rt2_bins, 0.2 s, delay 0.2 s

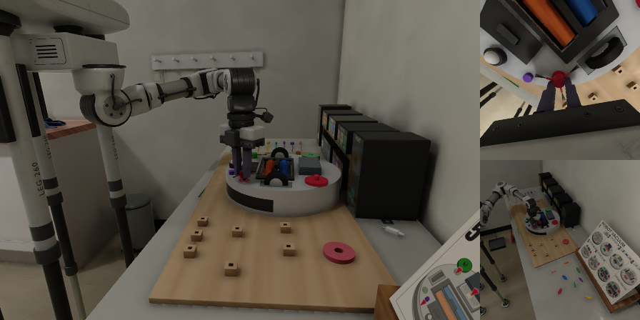R 623 -42 108, 0 0 -100, 84 -54 0, 20. Base. Camera 720 -696 339, -15 95 -29, 99 15 -2

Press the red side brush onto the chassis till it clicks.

0 128 128 121 128 128 128 255 128 128 128
